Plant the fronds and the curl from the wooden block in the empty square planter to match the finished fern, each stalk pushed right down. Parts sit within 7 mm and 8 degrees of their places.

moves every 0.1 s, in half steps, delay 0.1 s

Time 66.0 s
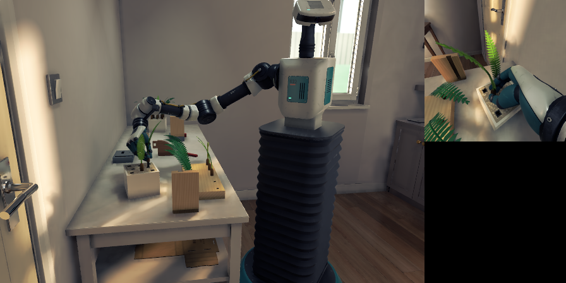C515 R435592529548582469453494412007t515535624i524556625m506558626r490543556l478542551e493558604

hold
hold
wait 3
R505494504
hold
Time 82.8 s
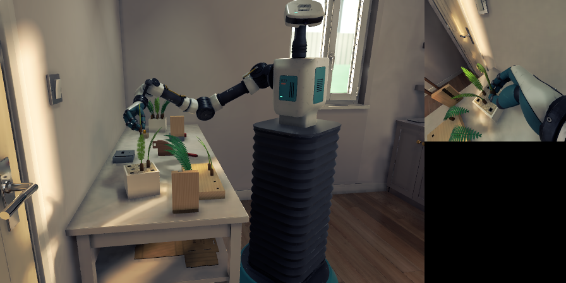C515 R425564547547567442423499436008t515534624i524557625m506558625r490543556l478542551e493556623

hold
hold
hold
hold
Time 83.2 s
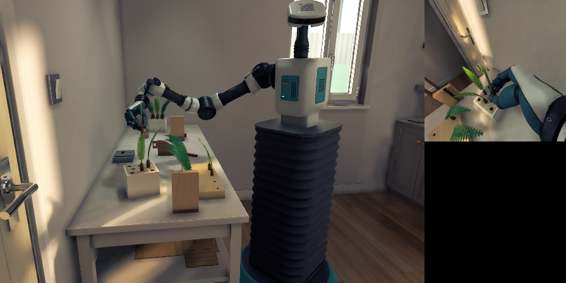C515 R425565547547566442423499436008t515534624i524557625m506558625r490543556l478542551e493555622

hold
hold
hold
hold
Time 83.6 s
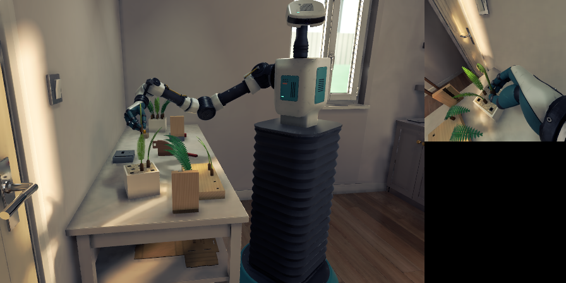C515 R425564547547566442423498436008t515534624i524557625m506558625r490543556l478542551e493555622

hold
R503516484
R502538467
R499566445503498499500
R496578434504496499500
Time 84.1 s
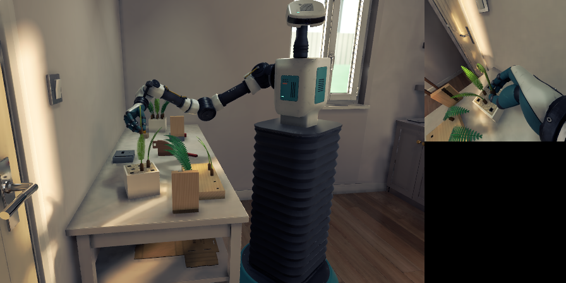C515 R425569544547566442423499436008t515534624i524557625m506558625r490543556l478542551e493558616

R497576436504494501500
R499560449503496503500
R501536471
R503518484501498503500
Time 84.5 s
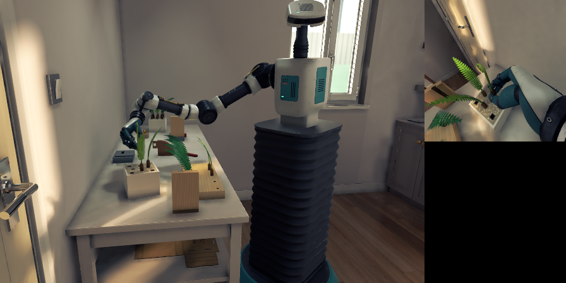C515 R424583533549568445425500434008t515534624i524557625m506558625r490543556l478542551e494558603

R504504495
hold
R504498499
hold
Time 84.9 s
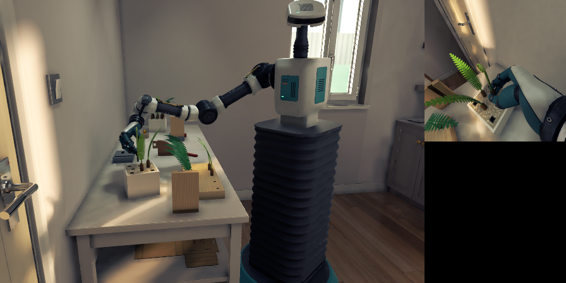C515 R424585531549568446426500433008t515534624i524557625m506557625r490543556l478542551e494557602

hold
hold
Rt502513496
hold
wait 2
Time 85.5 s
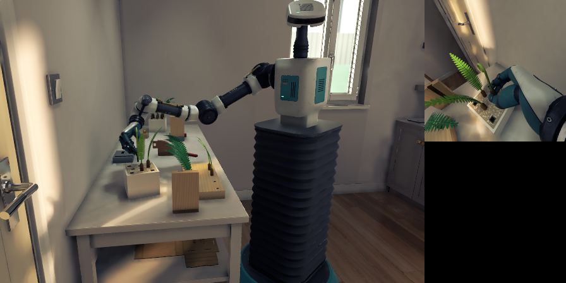C515 R424585531549568446426500433008t515534624i524557625m506557625r490543556l478542551e494557602

R509496490502496501500
R516496482504492501500
R518498476506488500500
R517502478506486500500
R513506485504488501500
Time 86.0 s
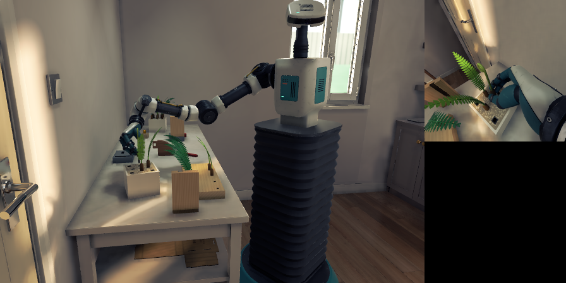C515 R426586528552570450430501429008t515534624i524557625m506557625r490543556l478542551e493555597

R511510491
R507512498502498501500
R504510499
R504510501
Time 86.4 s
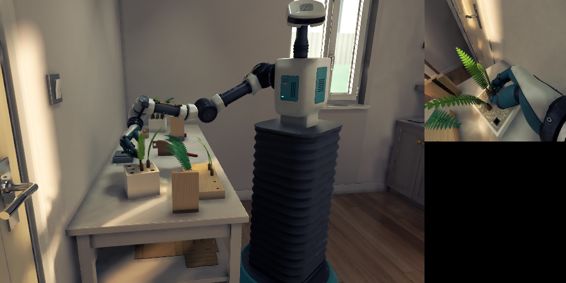C515 R427589527554571454433502426008t515534624i524557625m506557625r490543556l478542551e493554594

R504508501
R504508499
R504506499
hold
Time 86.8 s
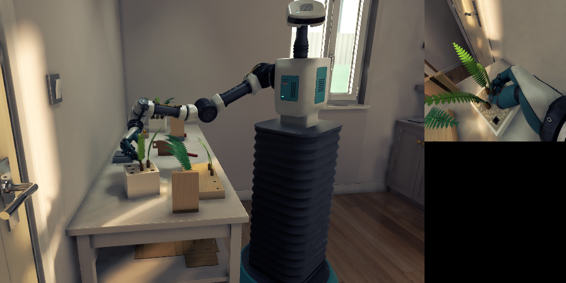C515 R427591527554571454433503426008t515534624i524557625m506557625r490543556l478542551e493554594

hold
hold
R504504501
R506514502499500502500
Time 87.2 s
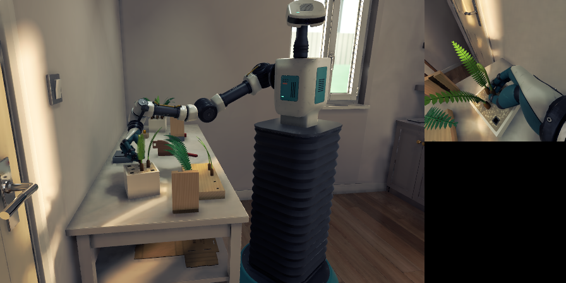C515 R427592527554571454433503426008t515534624i524557625m506557625r490543556l478542551e493553594

R506520502
R504520501
R504514499
R504510499
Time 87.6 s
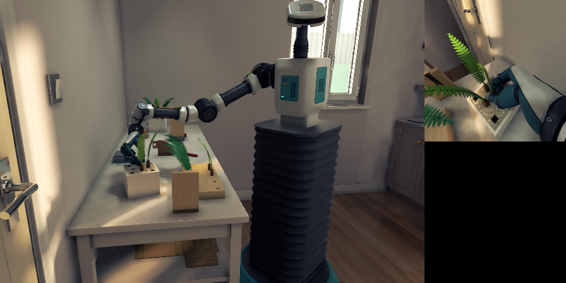C515 R427596527553571453433502426008t515534624i524557625m506557625r490543556l478542551e493553593

R504506501501498503500
R504500501
hold
R506494502500500500500
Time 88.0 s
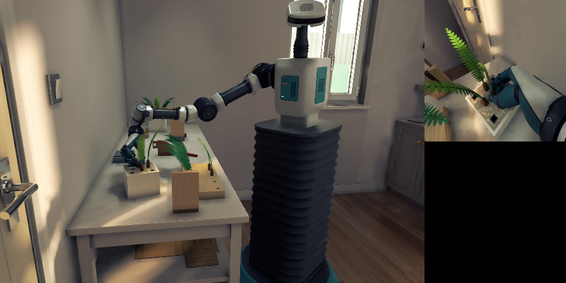C515 R427597527553571454433502425008t515534624i524557625m506557625r490543556l478542551e493552592

hold
R504494501
hold
Rt501513495i498492497
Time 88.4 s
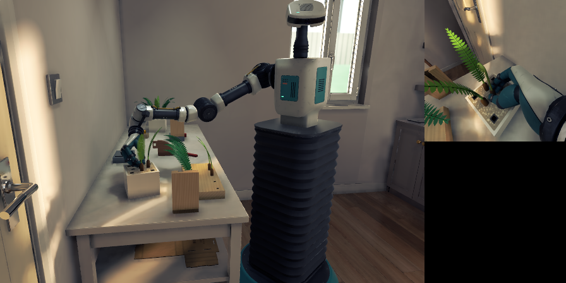C515 R427597527553571454433502425008t515535624i524557625m506557625r490543556l478542551e493552592

hold
hold
Rt500510497i499494498m500496498
Rt500503499i500498499m500499499
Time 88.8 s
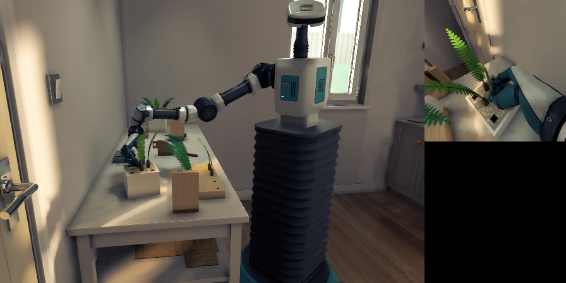C515 R427597527553571454433502425008t515535624i524557625m506557625r490543556l478542551e493552592

Rt500499500i500501500m500501500
Rt500497500i500503500m500503500
Rt500495500i500505500m500505500
Rt500493500i500509500m500508500r500498504l500498504
Rt500496500i500507500l500499503
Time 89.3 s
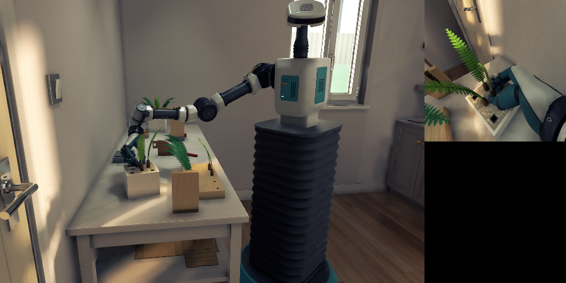C515 R427597527553571454433502425017t515530624i524561625m506562625r490543556l478542551e493552592

Rr500498507l501498505
Rr500500504l500500503
Rr500500504l500500503
Rl500500502
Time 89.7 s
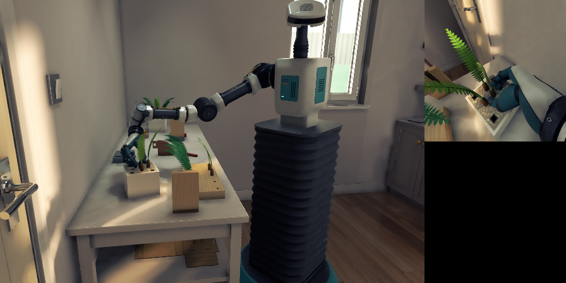C515 R427597527553571454433502425025t515527624i524567625m506567625r490541563l478540557e493552592

Rr500500502
Rr500500502l501500501
Rl501500501
Rr500499501
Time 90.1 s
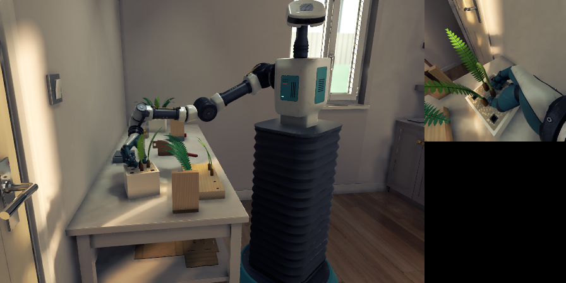C515 R427597527553571454433502425025t515527624i524567625m506567625r490541565l478540558e493552592

Rl500499501
R503496509500502500500 B500500503
R500496521500504500500 B500500507
R495496534500506500500 B500500512
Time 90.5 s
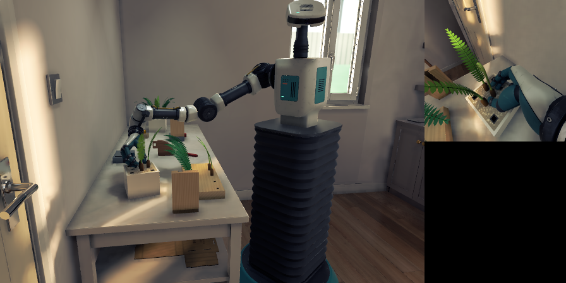C515 R427597527553571454433502426025t515527624i524567625m506567625r490540566l478539560e493554593

R490494543500508500500 B500500516
R489496549500508500500 B500500519
R489496553500508500500 B500500520
R490496551500508500500 B500500519
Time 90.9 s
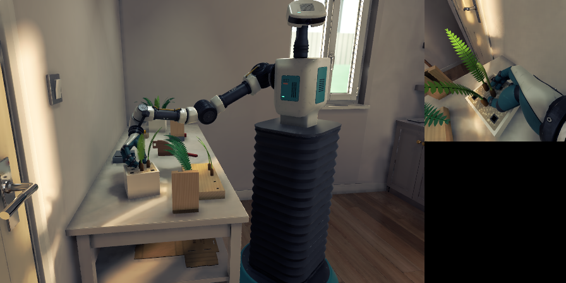C515 R427597527553571454433502426025t515527624i524567625m506567625r490540566l478539560e493557595

R492494546500508500500 B500500517
R492494537500506500500 B500500514
R496496526500504500500 B500500510
R500496515
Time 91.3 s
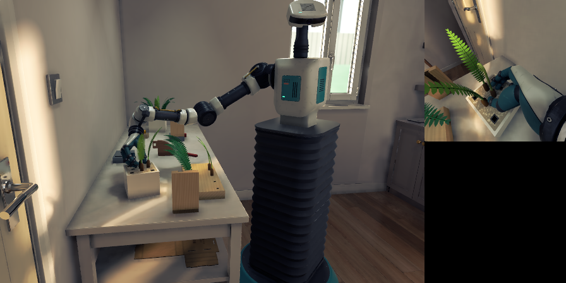C515 R427597527553571454433502426025t515527624i524567625m506567625r490540566l478539560e492558597

hold
hold
hold
R499488504
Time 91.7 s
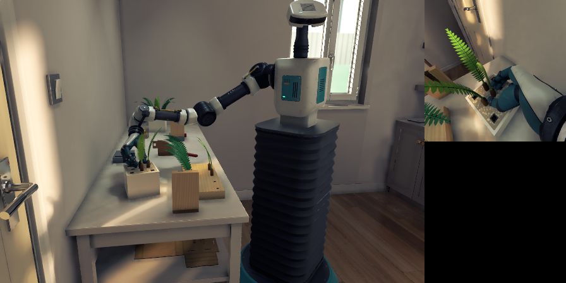C515 R427597527553571454433502426025t515527624i524567625m506567625r490540566l478539560e492559598

R493478510
R484466518
R476458524
R470450528504506501500
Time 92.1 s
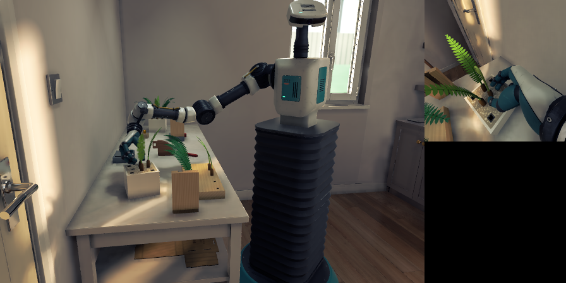C515 R424593530553571454433502426025t515527624i524567625m506567625r490540566l478539560e490555598

R467448531510512501500
R470448535516522501500
R475450534518528502500
R481454534518534504500
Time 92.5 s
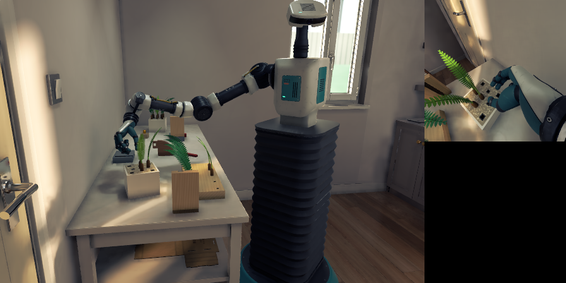C515 R417584536547576455425508435025t515527624i524567625m506567625r490540566l478539560e488553602

R483452532515536505500
R487450534513538506500
R489448534512538508500
R494450538512538510500
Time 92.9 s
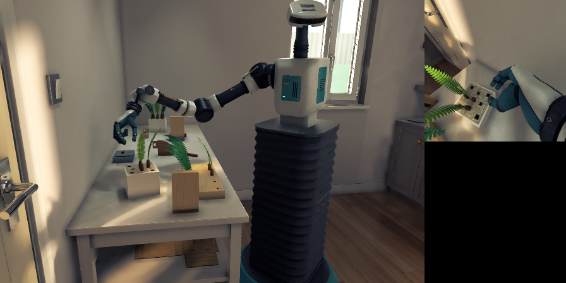C515 R413575543532582452411510456025t515527624i524567625m506567625r490540566l478539560e490556610

R498452539510536509500
R503456543508536507500
R507460544508536507500
R513464544510538509500
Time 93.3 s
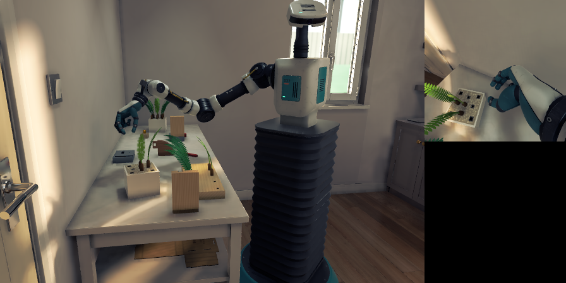C515 R412568551516586452402506480025t515527624i524567625m506567625r490540566l478539560e492557620

R520468542510538509500
R525472541507538511500
R529474541505538510500
R536474539505536512500
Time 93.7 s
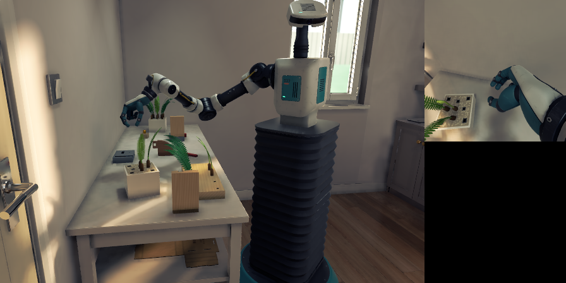C515 R415563559497589454400500505025t515527624i524567625m506567625r490540566l478539560e494557630

R539474536502536513500
R537478529500530513500
R533482521499524510500
R522488511500514506500
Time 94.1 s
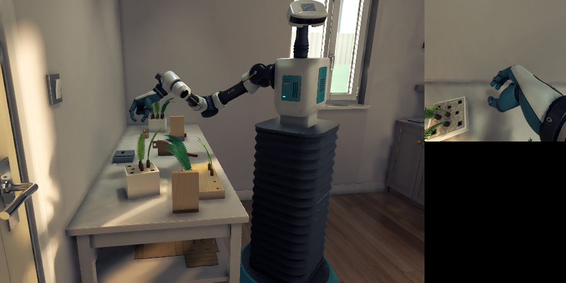C515 R421559565481588457404492526025t515527624i524567625m506567625r490540566l478539560e496555639

hold
hold
hold
hold
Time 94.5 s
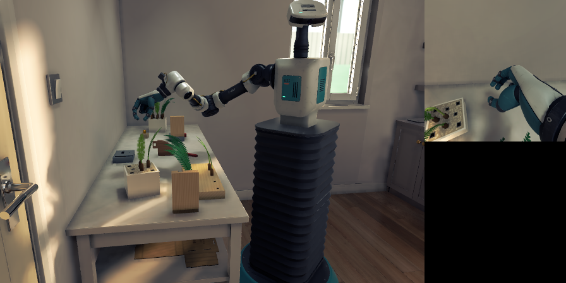C515 R422559565479588458405491528025t515527624i524567625m506567625r490540566l478539560e497555640

hold
hold
R501498496
hold
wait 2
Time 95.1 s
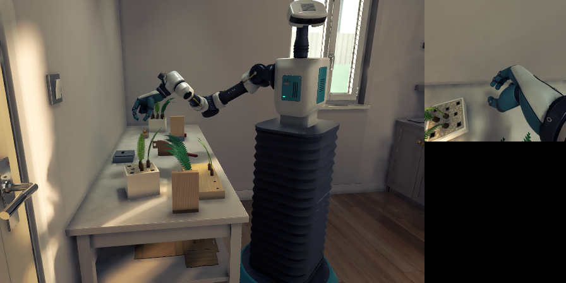C515 R422559565479588458405491528025t515527624i524567625m506567625r490540566l478539560e497556639

B499501501
B494506503
B484515507
B474525512
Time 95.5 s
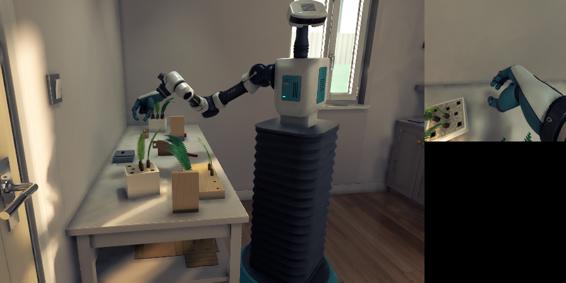C515 R423560564479588458404491528025t515527624i524567625m506567625r490540566l478539560e500556638

B467532516
B465533516
B468530514
B478521510
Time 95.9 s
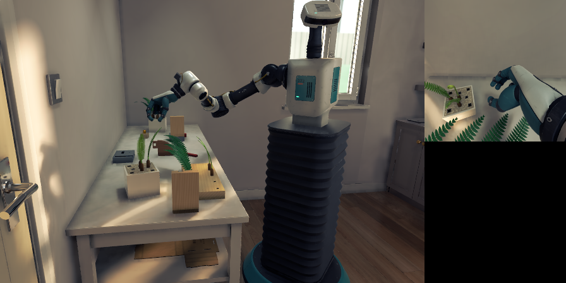C515 R445558559480588457403490523025t515527624i524567625m506567625r490540566l478539560e517556637

B489510505
hold
hold
hold
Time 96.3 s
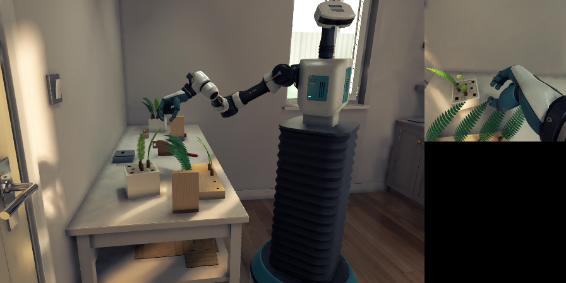C515 R450559558482588457403491522025t515527624i524567625m506567625r490540566l478539560e520556636

hold
hold
hold
hold
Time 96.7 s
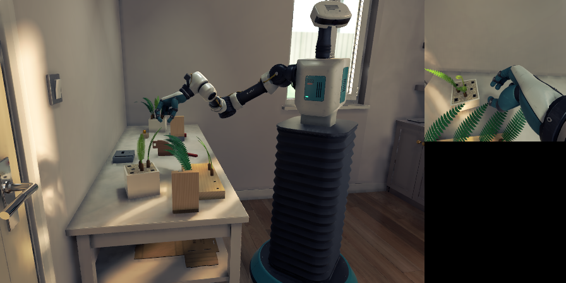C515 R450559558481588457403490522025t515527624i524567625m506567625r490540566l478539560e520556636

hold
hold
hold
hold
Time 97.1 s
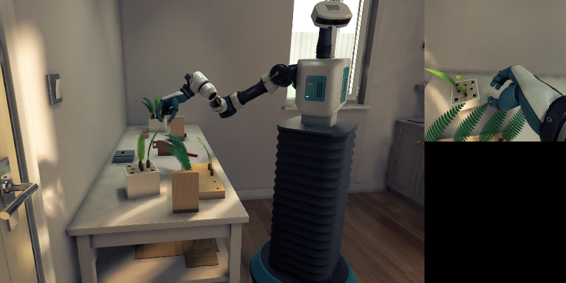C515 R449559558482588457403491522025t515527624i524567625m506567625r490540566l478539560e520556636

R515504505499508502500
R525514512498516506500
R537526522495526509500
R543534530493532510500
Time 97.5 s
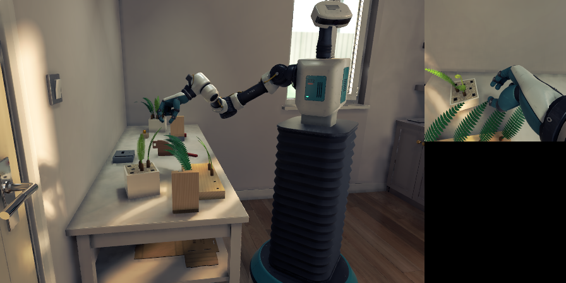C515 R452561560477587457405489529025t515527624i524567625m506567625r490540566l478539560e522558638

R547540536490536512500
R549544539490536512500
R550548541488536511500
R553552544486534510500
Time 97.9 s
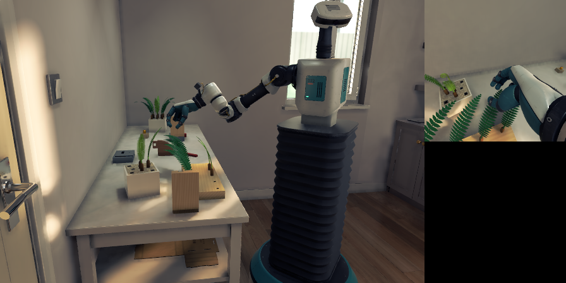C515 R460569567460582459415484551025t515527624i524567625m506567625r490540566l478539560e532567642

R560558548484534510500
R565560548482534509500
R567564547479532508500
R568566545475530507500
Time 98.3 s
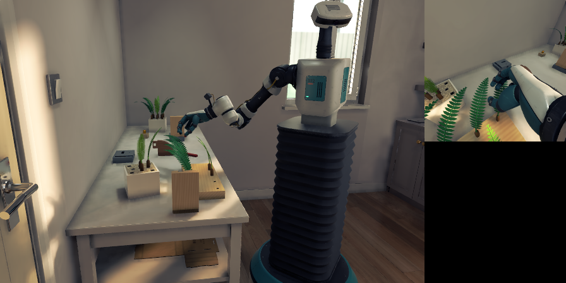C515 R471580576446575461430486570025t515527624i524567625m506567625r490540566l478539560e548577646

R563574541476530503500
R553580532475530500500
R535576515480524498500
R523564501484518497500
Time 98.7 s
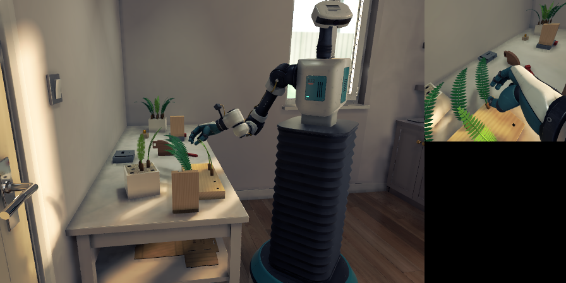C515 R481594584437567461446498584025t515527624i524567625m506567625r490540566l478539560e567585647

R511542493490512497500
R505526491495508496500
hold
R501502496
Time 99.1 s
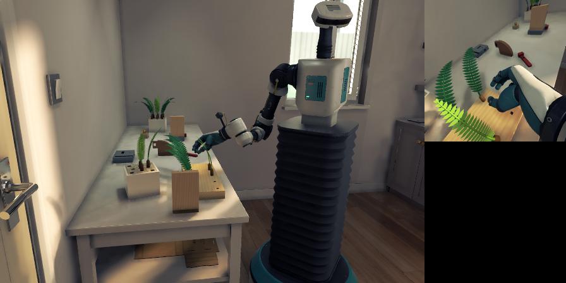C515 R483602583435566462452504588025t515527624i524567625m506567625r490540566l478539560e572588642

hold
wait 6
R492506493
R481516486
R471528478
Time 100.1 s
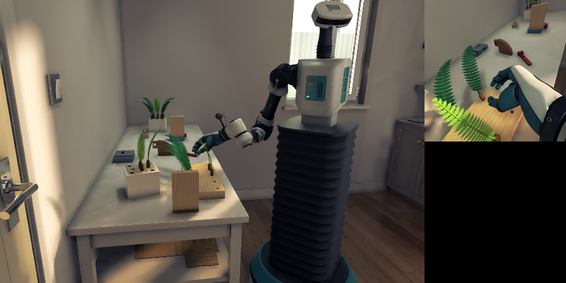C515 R482603583435566462452504588025t515527624i524567625m506567625r490540566l478539560e571589640

R466534475500498500500
R466534475
R469530478
R478522484
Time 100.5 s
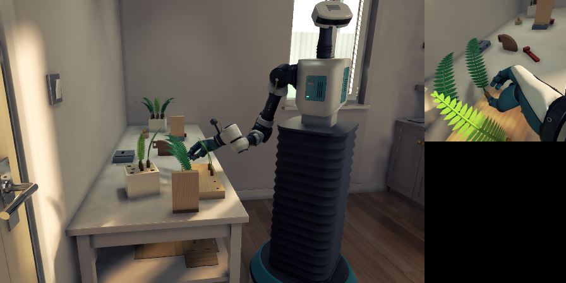C515 R476610578436566461451504587025t515527624i524567625m506567625r490540566l478539560e569590635

R483516488
R490510491
R494506494
hold
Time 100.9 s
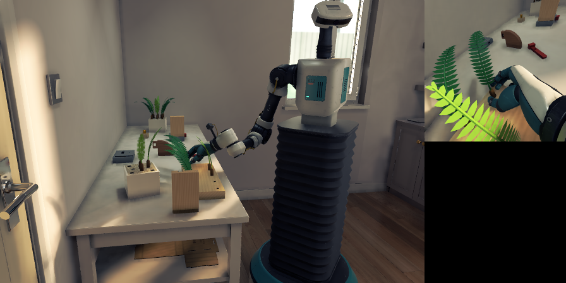C515 R472614576436566461451504587025t515527624i524567625m506567625r490540566l478539560e568591632

hold
hold
Rt500503500i500495500m500496500
hold
Rt500503501i500495500m500496500
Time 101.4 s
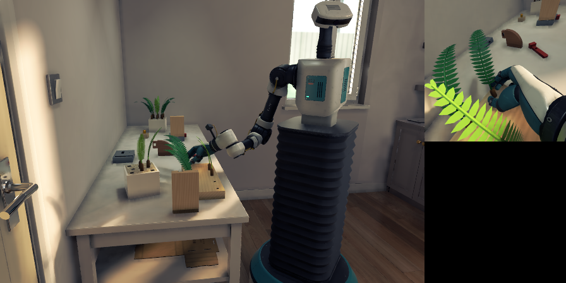C515 R472614576436566461451505587020t515529624i524563625m506564625r490540566l478539560e568591632

Rt500503501i500495500m500496500
Rt500503500i500495500m500496500
Rt500505500i500494500m500495500
Rt500505500i500494500m500495500
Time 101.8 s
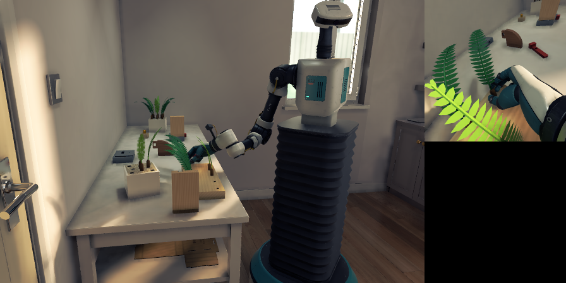C515 R472614576436566461451504587011t515532625i524558626m506559625r490540566l478539560e568591632

Rt500500499i500499500m500495500
Rt500505499i499497499m500499500
Rt501511497i498495498m500498498r500500498l501501498
Rt502516495i498493497m500496497r500500497
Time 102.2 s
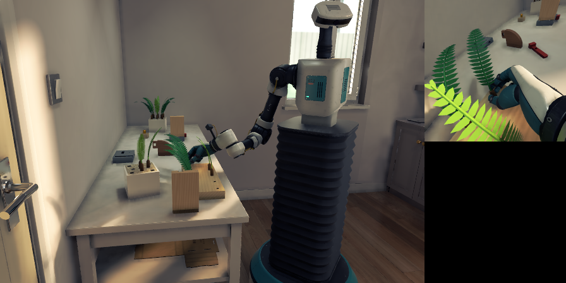C515 R472614576436566461451504587009t515533625i524557626m506558626r490540566l479539559e568591632

Rt502516495i498492497m500494497r500500497l501501497
Ri498491497m500493497r500500497
Rr500500497l500500498
Rr500500497l500500498
Rr500500497l500500498
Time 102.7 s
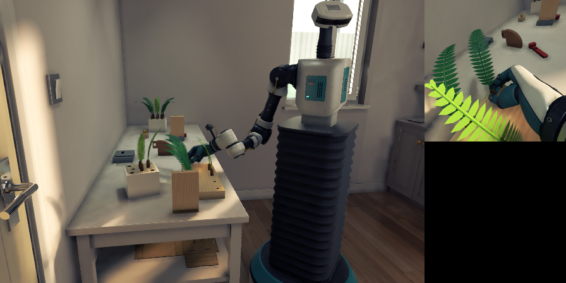C515 R472614576436566461451504587008t515534624i523557626m507557625r490540560l479540555e568591632

hold
R501496498r500501497l500501498
R501488498
R501478498
R501468498i499491497r500501499l500501498
